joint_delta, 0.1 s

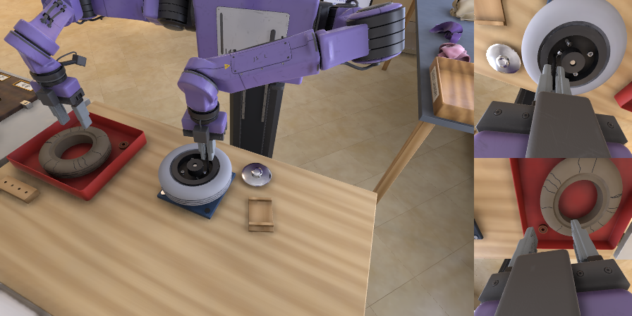R joints 126 86 58 112 -49 -113 62, 430 -420 171, 0 0 -100, 0 -100 0, 56. L joints 110 9 70 94 -45 -87 107, 438 -47 141, 0 0 -100, 5 -100 0, 8. Torso joints 713. Base. Camera 888 120 637, -67 -13 -73, -21 98 2

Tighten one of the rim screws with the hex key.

L500498500500500500501492 B500500500
